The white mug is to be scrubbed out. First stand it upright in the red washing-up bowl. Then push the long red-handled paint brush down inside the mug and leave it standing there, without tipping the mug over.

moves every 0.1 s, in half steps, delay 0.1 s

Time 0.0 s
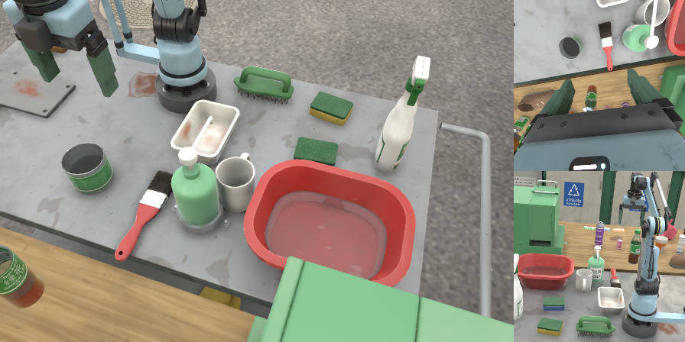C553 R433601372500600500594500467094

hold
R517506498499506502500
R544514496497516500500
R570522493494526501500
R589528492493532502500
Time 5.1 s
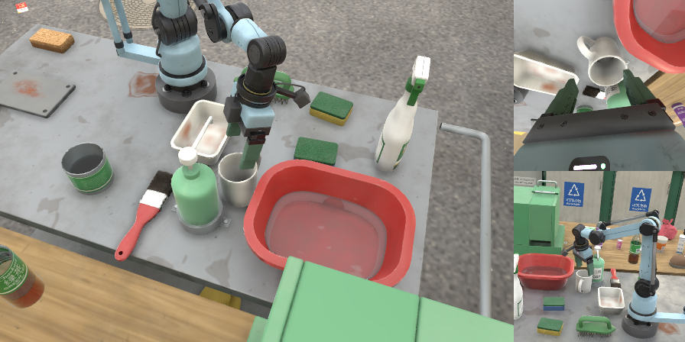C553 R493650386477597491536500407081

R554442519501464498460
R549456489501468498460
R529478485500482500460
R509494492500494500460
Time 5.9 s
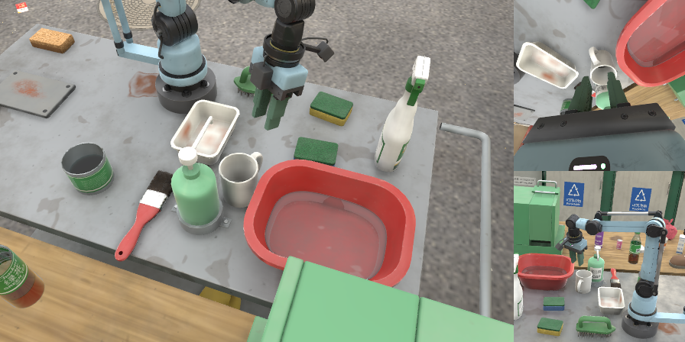C553 R503639388480597486558500418023

hold
R492502494500508500540
R484506488500518500540
R477510480501526498540
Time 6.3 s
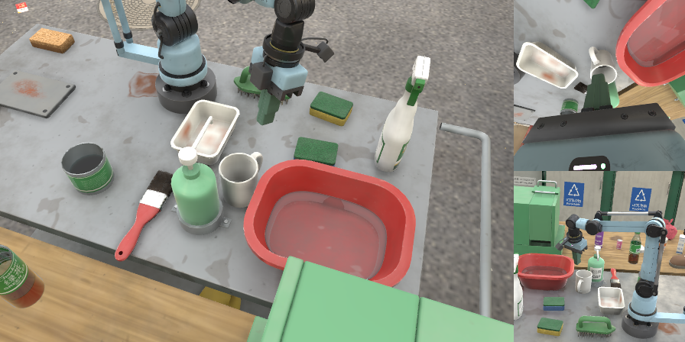C553 R502639387480597487554500416000

R474514478501532498540
R470520477500534500540
R468524476500534500540
R468530476501534498540
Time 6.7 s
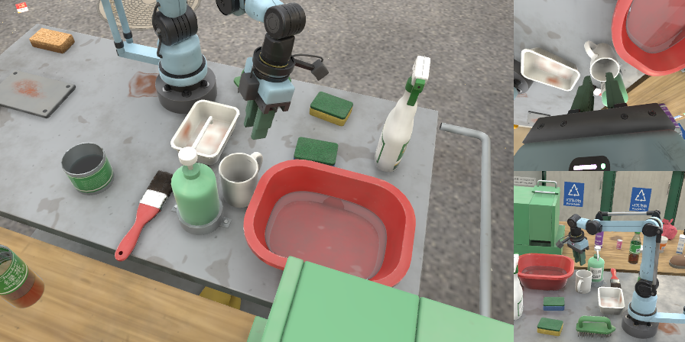C553 R497642383478597492535500406039

R470538477501534498540
R470548480500532500533
R475552483498528499500
R484536491498518499500
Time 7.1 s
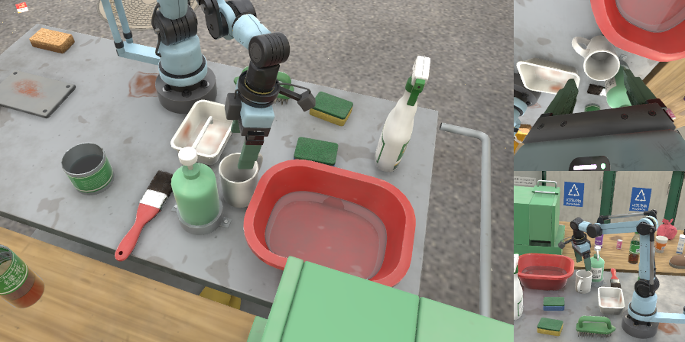C553 R490651378477597498512500401094

R494514495
hold
hold
hold
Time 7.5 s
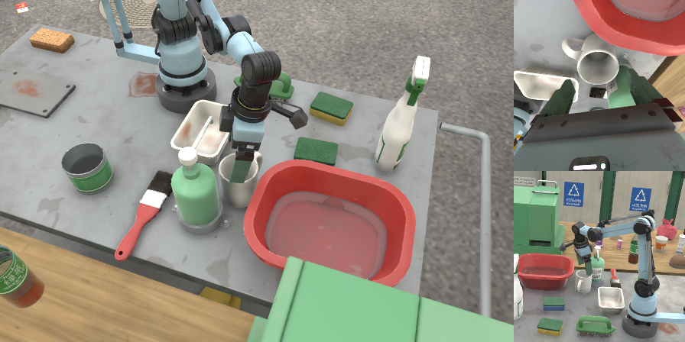C553 R489654377478598499506500400094

R500526500
R500550500
R500554500
R500542500
R500532500
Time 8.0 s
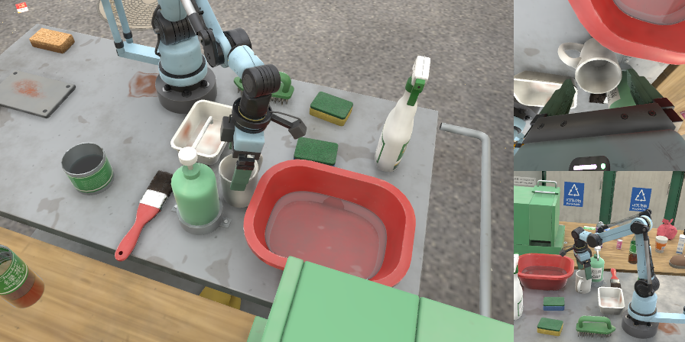C553 R489663377478597498506500400094

R500524500
R500518500
R500514500
hold
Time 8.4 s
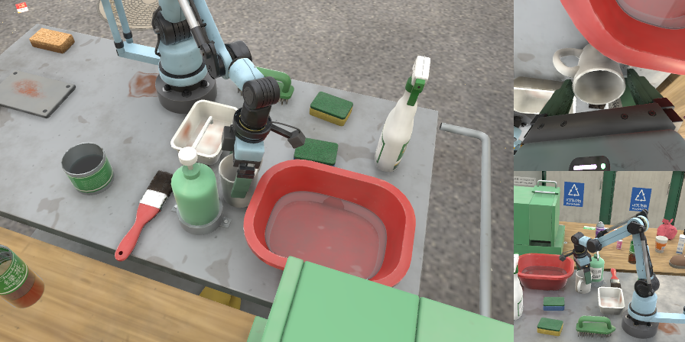C553 R489668377478597498506500400094

hold
R500500500
R500500500500500500473
hold
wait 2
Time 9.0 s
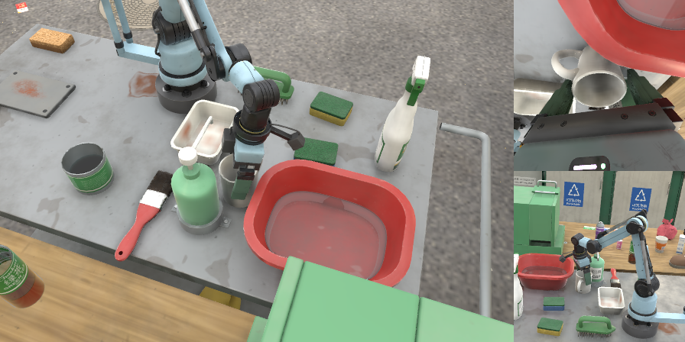C553 R489668377478598498506500400087

hold
hold
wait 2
R502474504500498500500
R506446512500496500500
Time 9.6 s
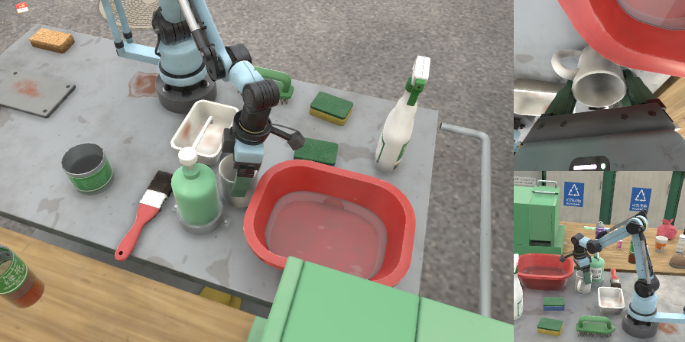C553 R489667377478598498507500400081

R516426532500490500500
R524420551502484501500
R532418560502476501500
R540422556500472500500
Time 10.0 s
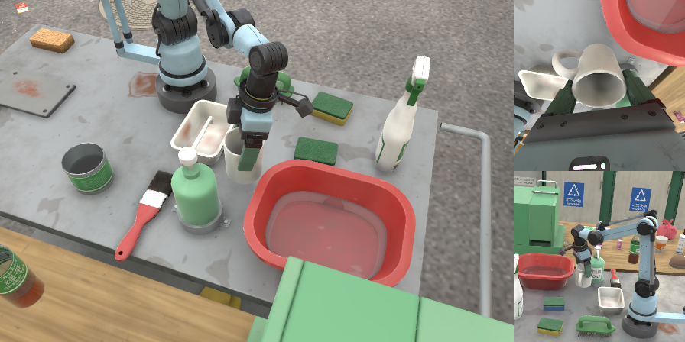C553 R494651386478597496518500402081

R548432536500468500500
R553442510500464500500
R555454477500462500500
R558466451500464500500
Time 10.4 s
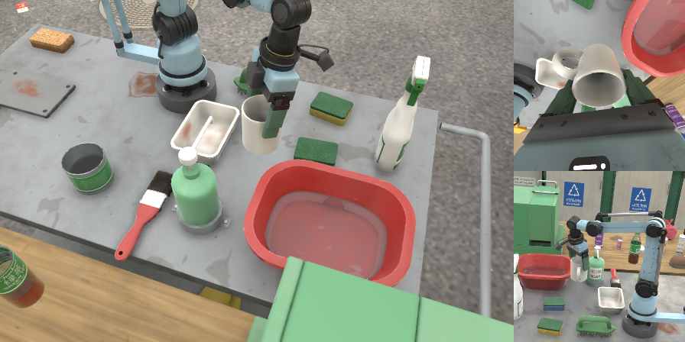C553 R504639389479597490542500409081

R557478428500464500500
R559486417500462500500
R555500411500464500500
R555514409500464500500
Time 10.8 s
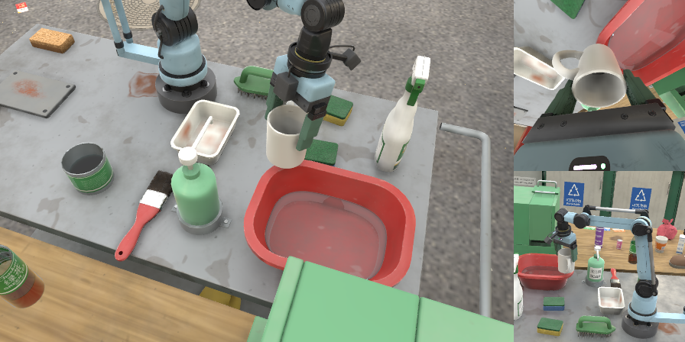C553 R515636376482597486561500421081

R550528415498466499500
R544534426498470499500
R527526455498480499500
R509510482500492500500
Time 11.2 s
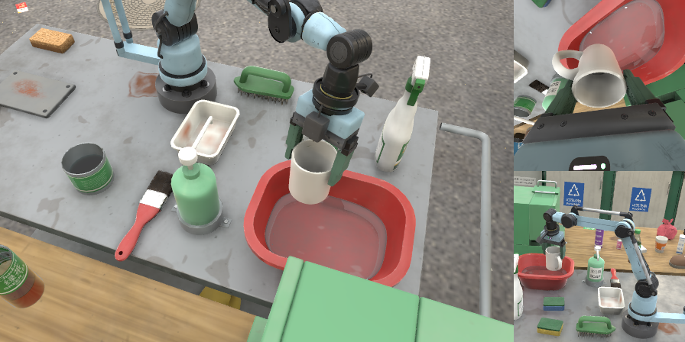C553 R525642359486597482578500438081

hold
hold
hold
R512514481500492500500
R524534458500482500500
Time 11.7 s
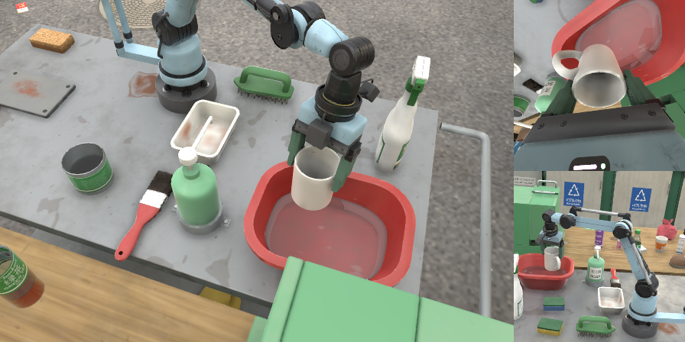C553 R526643357486597482580500440081

R533558444500476500500
R533574444500476500500
R523580460500482500500
R510572480500490500500
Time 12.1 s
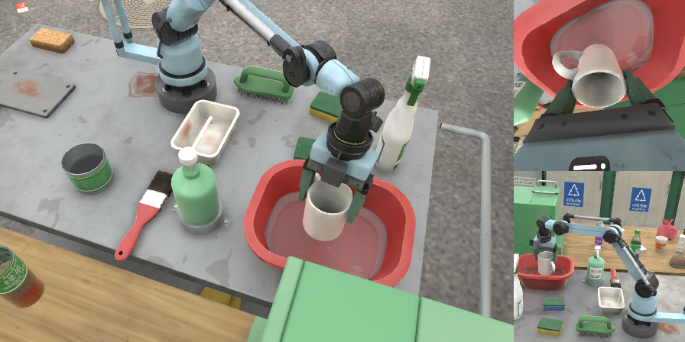C553 R532657347489597480588501453081

R504554495
R501538498
R500526500
R500518500500500500513
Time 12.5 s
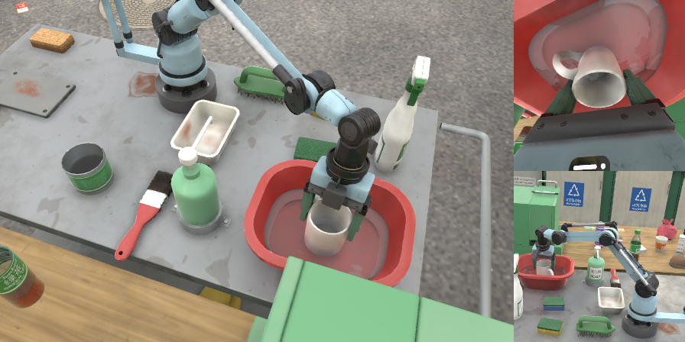C553 R532666346489597480589500454082

hold
R502504501
hold
hold
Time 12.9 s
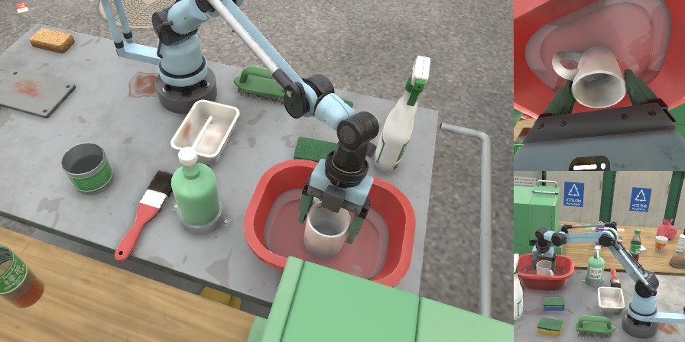C553 R532668346489597480589500454094

hold
hold
hold
R500486500
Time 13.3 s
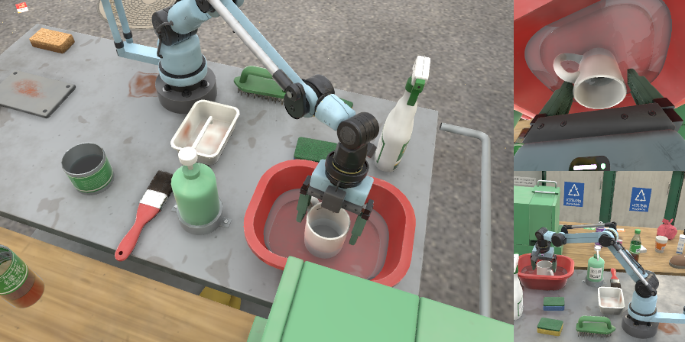C553 R532668346489597480589500454094

R500470500
R497464500
R494464501501500498500
R490466500
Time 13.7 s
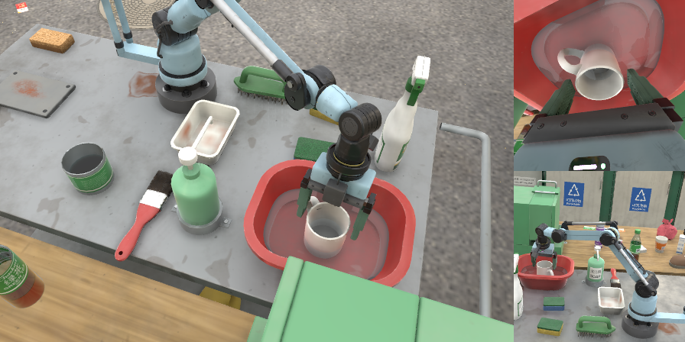C553 R532661346490598480589500454094

R482464497501500498500
R460456497505498496500
R435444496508498496463
R418444495512496494500
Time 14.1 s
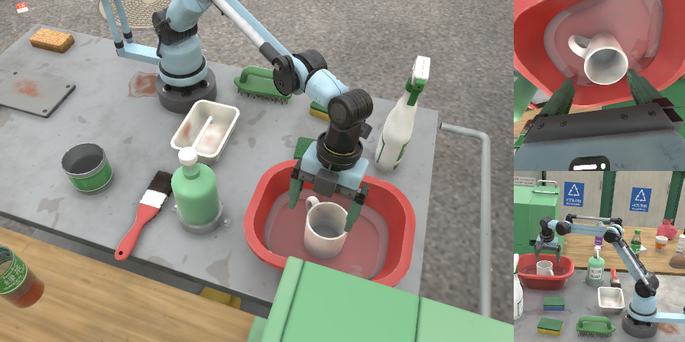C553 R524652345492598484589500455094

R406450494515496494500
R398460495515496494500
R394470497515496494500
R394480497516494492500
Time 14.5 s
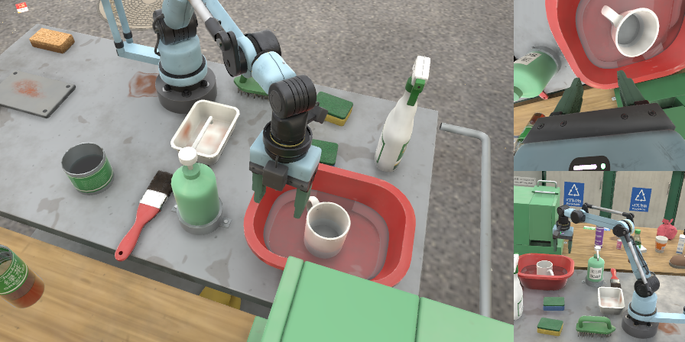C553 R504643344497600494591500458057

R391488497518494493500
R390496499518496493500
R389502501519496492500
R389510501520496493500
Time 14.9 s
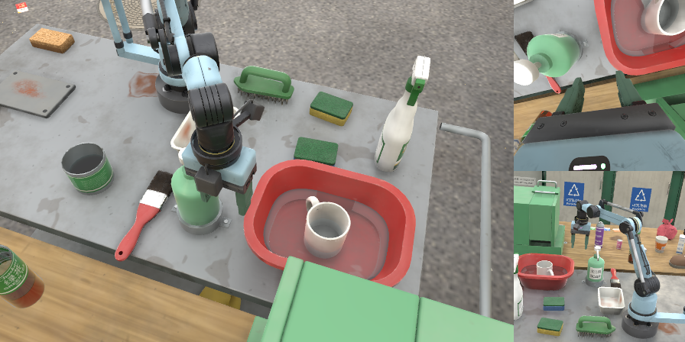C553 R481642344503600506592499461057

R389516503519494495500
R392522506518494493500
R397530509518496493500
R399538513516496495500
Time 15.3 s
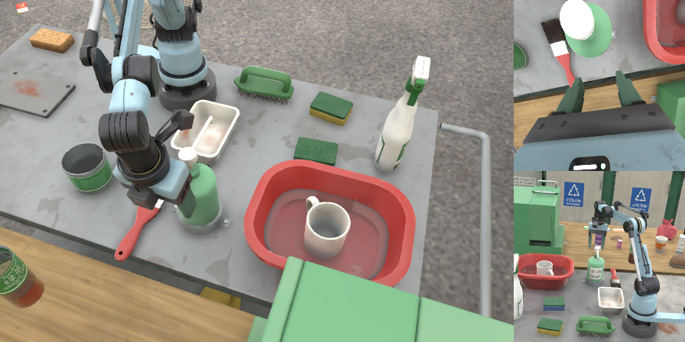C553 R459646345508598520593499464057

R402548516516496495500
R411560518515498497500
R423572519512498497500
R447582520508498499500
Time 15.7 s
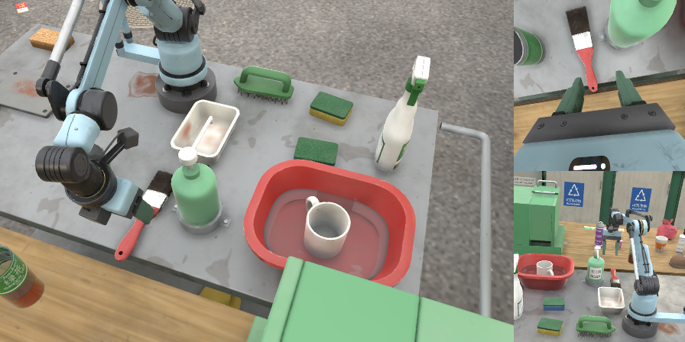C553 R442656348511595529594500466057

R468584518506498499500
R486556512
hold
hold
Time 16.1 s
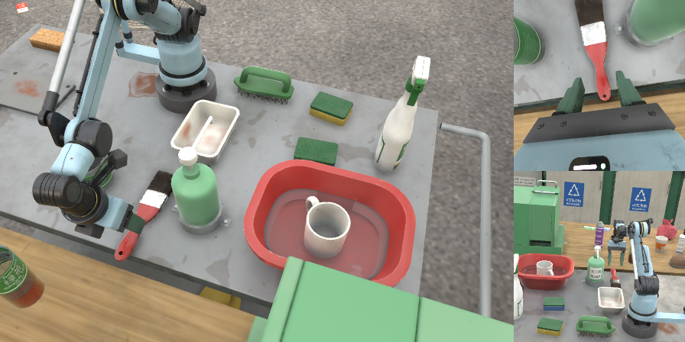C553 R436670351511594532594500467057

hold
hold
R503522502
R506542505500498500500
R507550508
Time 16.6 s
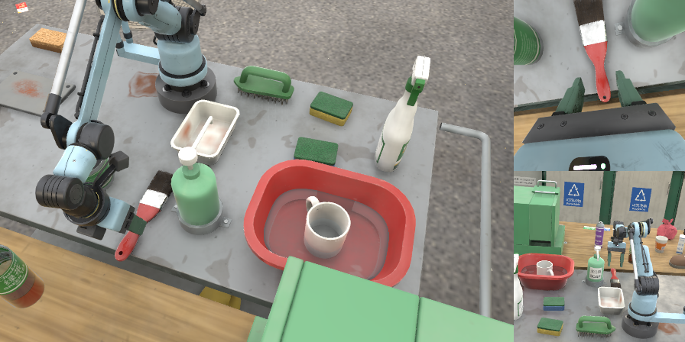C553 R436674352511594532595500467057

R505546506
R501536506
R500526503
R500516503
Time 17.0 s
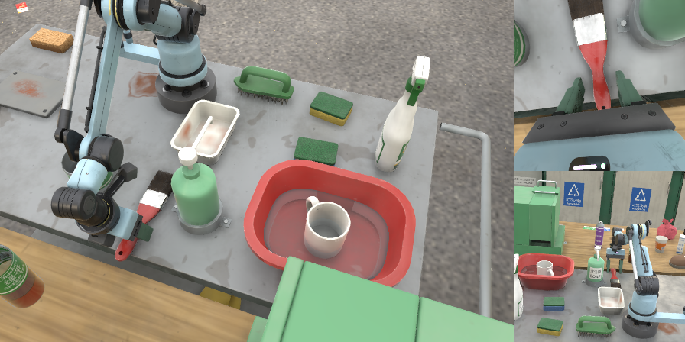C553 R437682353511594532595500468057

R502512501
hold
R500502500
hold
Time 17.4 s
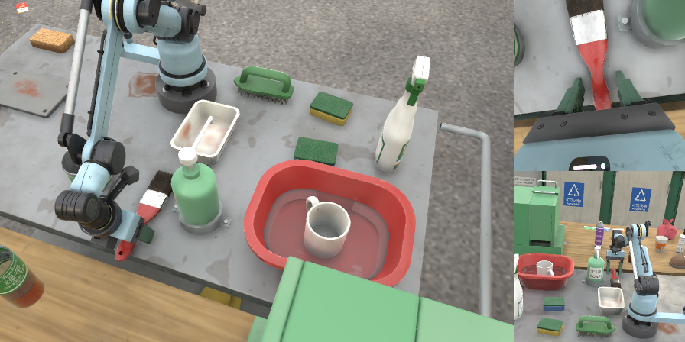C553 R437683353511594532595500468057

R500500500500500500460
R500500500500500500460
R500500500500500500460
hold
hold
R500500500500500500465
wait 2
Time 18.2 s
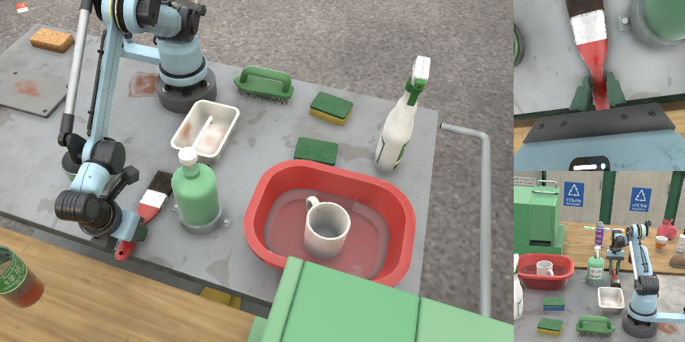C553 R437683353511594532595500468027

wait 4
R500470497
R500440493496498502500
R506412492490492503500
R513398493485486503500
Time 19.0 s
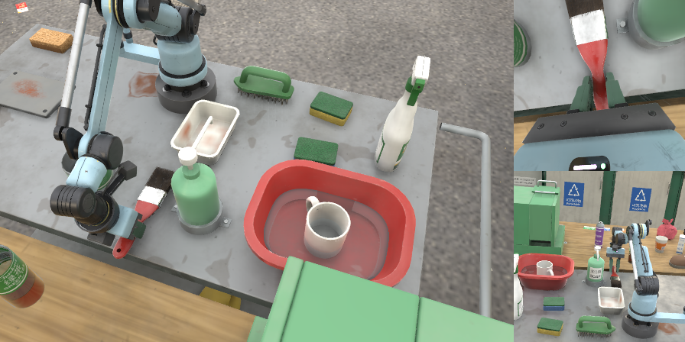C553 R437675352510595531595500469027

R519392495481484505500
R524392495478484506500
R526394495479484504500
R528394496479482504500
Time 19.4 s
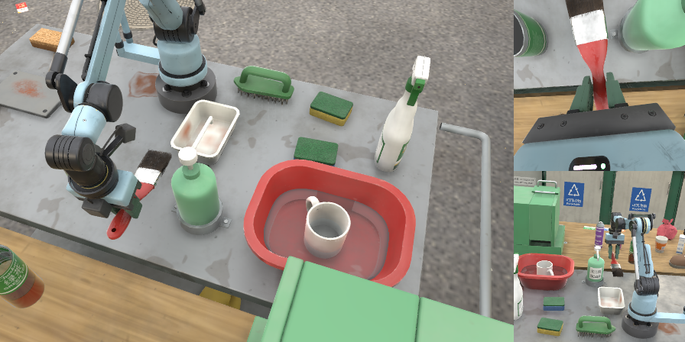C553 R441653351504598518598500480027

R534394496476482505500
R538396496475482503500
R544400496474482501500
R549402495474482501500
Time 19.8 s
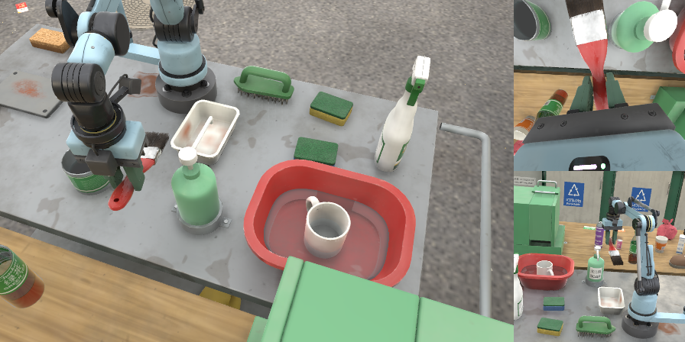C553 R448631350500600501600501493027

R559404495473482499500
R566408495471482498500
R575416494471482498500
R580424494470482497500
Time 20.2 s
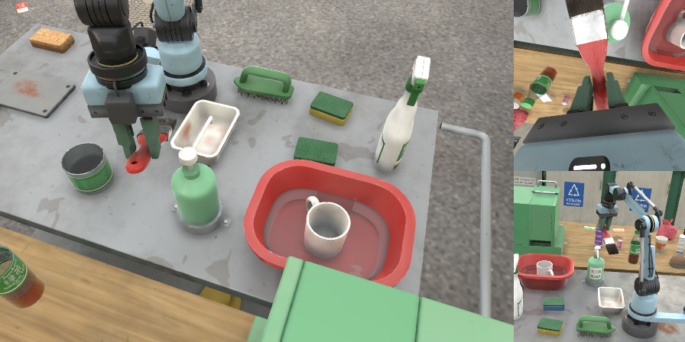C553 R461612349501598482600500506027

R589434492468482496500
R597446491466482494500
R601460489465484493500
R603472488463484492500
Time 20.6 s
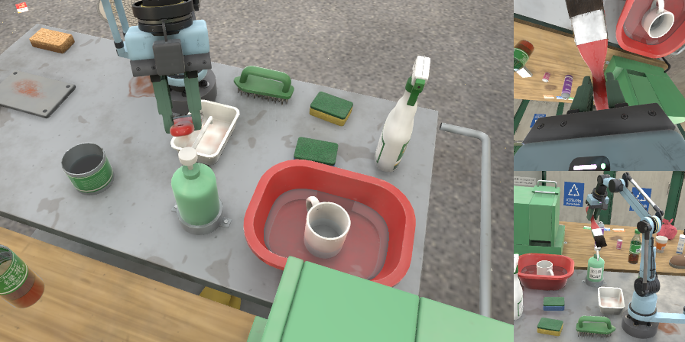C553 R480599347507591460598500518027

R603484488464484490500
R605492487466486492500
R607502486467486490500
R607510486466486489500
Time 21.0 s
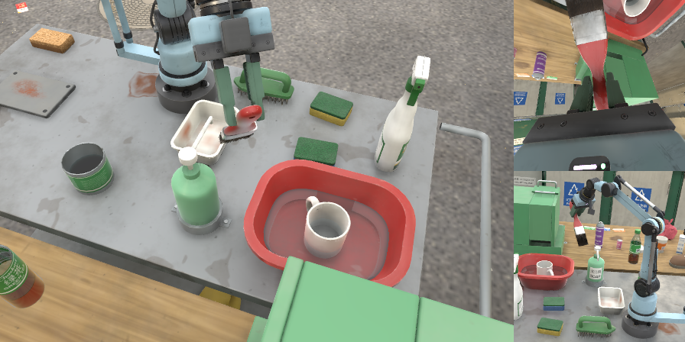C553 R502595345517578440596501528027

R607520486465486486500
R604530489467486487500
R599546490470488487500
R586560490471490488500
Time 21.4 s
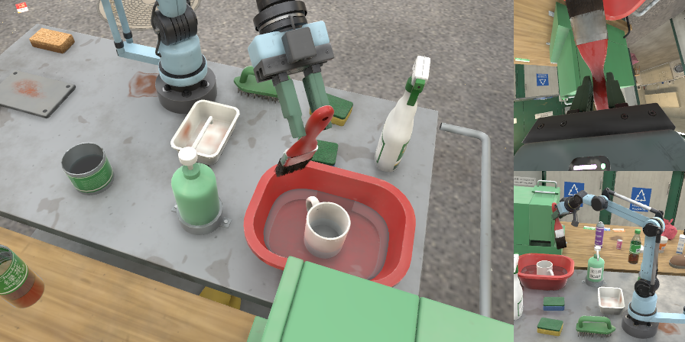C553 R523600342530559425593500538027

R560574493480492490500
R535576497489494494500
R513552500
hold
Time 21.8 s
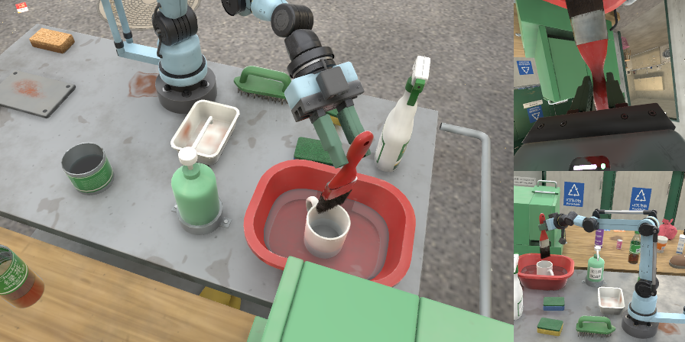C553 R535615341537547420591500542027

hold
R498498499500500500500
hold
R500500500
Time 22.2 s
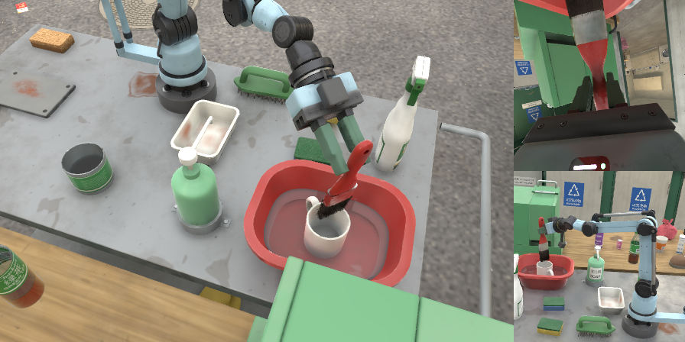C553 R535616341537547420591500542027

R500512500
R500532497
R498560496
R499586494
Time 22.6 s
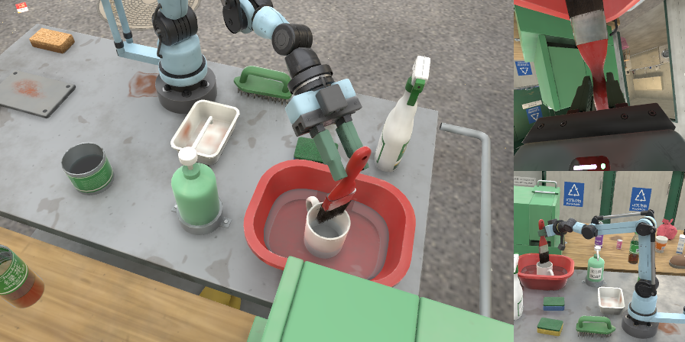C553 R535622340537547420591500542027

R501592496
R501578496500500500500
R500558497
R500540497
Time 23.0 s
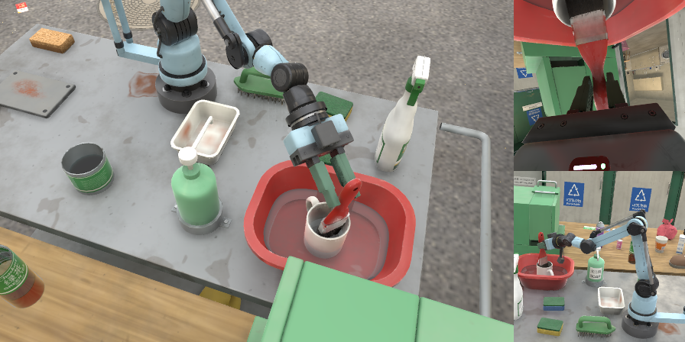C553 R535639339538546420591500542027

R501528498
R501520498
R500512500
hold
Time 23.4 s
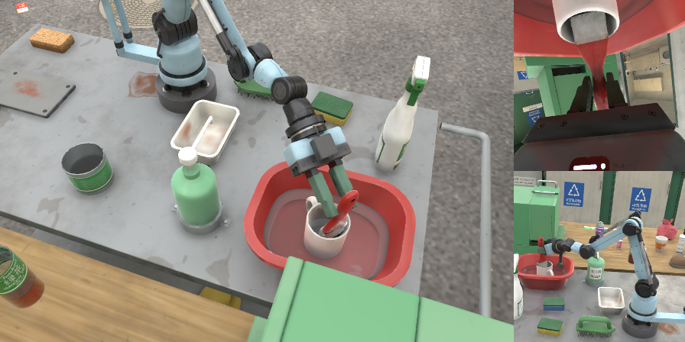C553 R535643339538546420591500542027

hold
R500500500
R500500500502500501519
hold
hold
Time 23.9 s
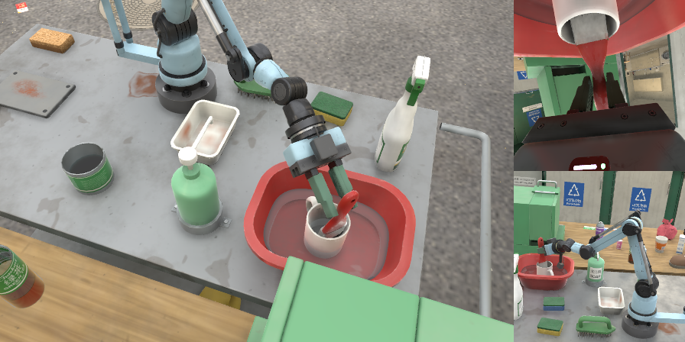C553 R535643339537547420591500542027

hold
hold
hold
R499498502500500500540
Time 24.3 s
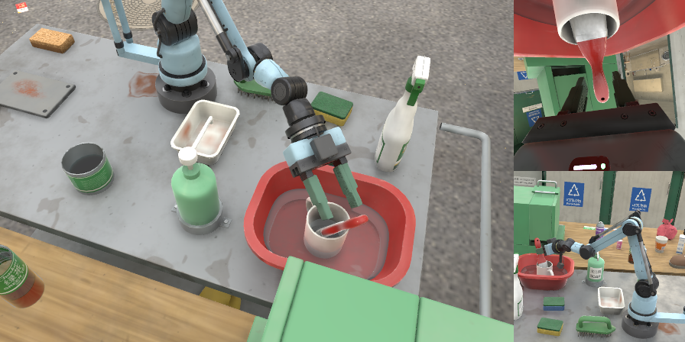C553 R535643339537547420591500542046

R493492512500500500540
R487482527500500500535
R479464547
R473448562
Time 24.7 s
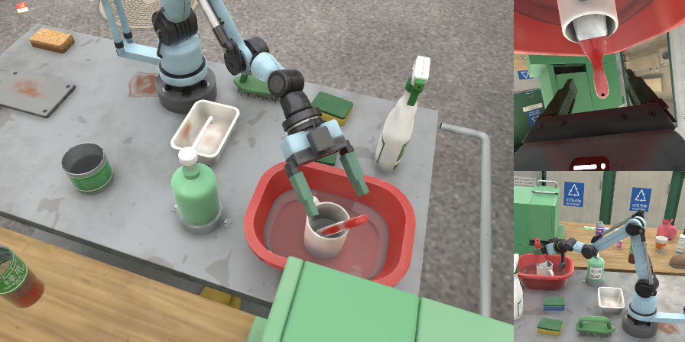C553 R532639344537547420591500542086

R470434565
R471428561
R477436550
R484450538
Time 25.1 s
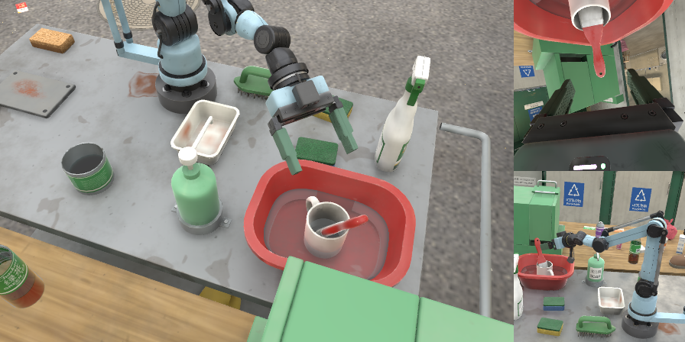C553 R526626357537547420591500542094

R490470520
hold
hold
hold
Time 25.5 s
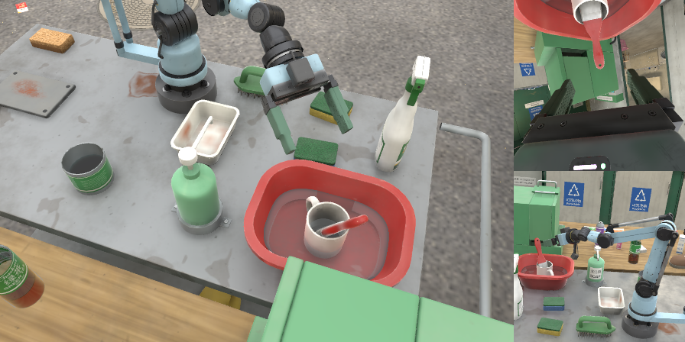C553 R525622360537547420591500542094

hold
hold
hold
hold
